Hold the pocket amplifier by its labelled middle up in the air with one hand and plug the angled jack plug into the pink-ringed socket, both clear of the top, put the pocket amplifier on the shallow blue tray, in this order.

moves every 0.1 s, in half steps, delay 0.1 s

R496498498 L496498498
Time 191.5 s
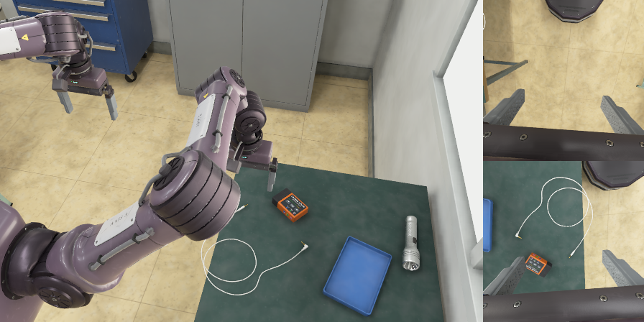C547 R507685406500600500402500521110e488601333 L411672452500600500402500521110e348602406

R496502498 L496504498
R498514497e500516507 L498516497e507520500
R499530498e500534507 L498530497e506536498
R497542499e502544506 L496542498e506546501
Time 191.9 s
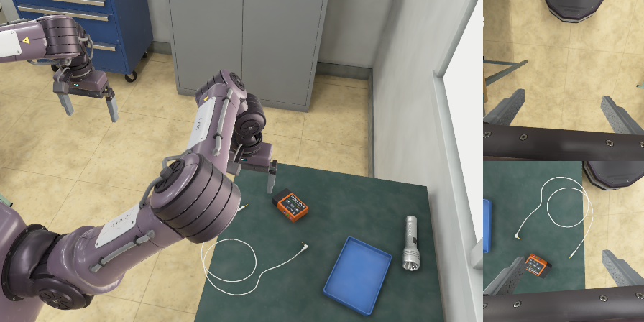C547 R507689406500600500402500521110e488605333 L411676451500600500402500521110e348605406

R497550499e505546507 L497550499e502548506
R496546498e503542505 L496548498e503546505
R498538497e501540504 L496540498e506544501
R498536497e499540506 L498538497e507544500
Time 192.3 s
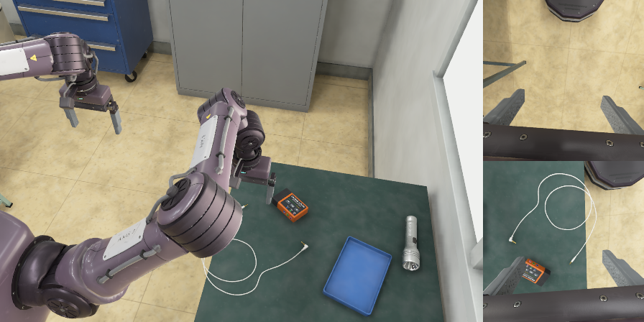C547 R507699406500600500402500521110e488615333 L411686452500600500402500521110e348615407

R498534497e500540507 L498536497e509542499
R499534498e500538507 L496536498e506542498
R497538499e500540507 L496538498e504542499
R497536499e499540506 L496538498e506542498
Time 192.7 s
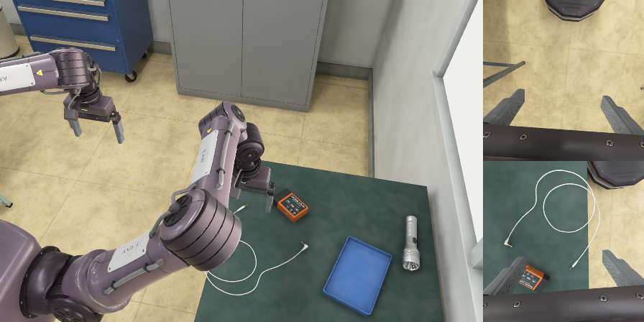C547 R507706406500600500402500521110e488621333 L411694452500600500402500521110e348621407

R497526499e496536505 L496528498e510540493
R498510497e496520505 L498512497e512526492
hold
hold
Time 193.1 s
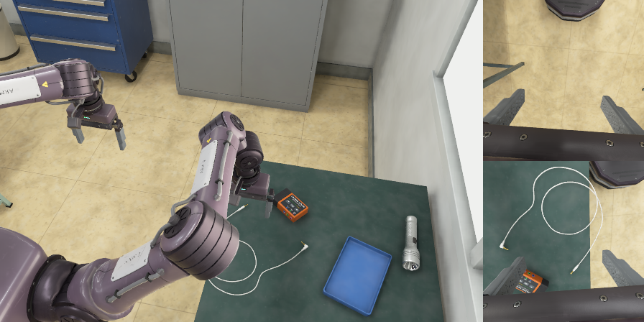C547 R507711406500600500402500521110e488628333 L411698452500600500402500521110e349629406

hold
R497502499
R497500499500498500460 L499502498500500500460
R505500497500488500460 L510506490500506490460
